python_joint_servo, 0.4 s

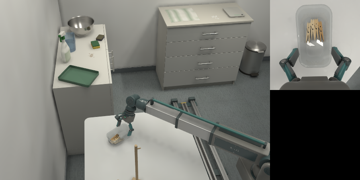R joints 39 90 182 182 22 -84 -75, 759 -470 -3, 31 22 -93, 57 -82 0, 96. Torso joints 518. Base. Camera 840 807 1388, -9 -77 -64, -99 12 0
arm.servo_j([0.683, 1.569, 0.182, 0.182, 0.375, -1.464, -1.312])
arm.gripper.move(0.096)
torso.move(0.518)
base.move(0.000, 0.000, 0.000)

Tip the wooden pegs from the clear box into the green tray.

arm.servo_j([0.678, 1.554, 0.182, 0.182, 0.375, -1.448, -1.312])
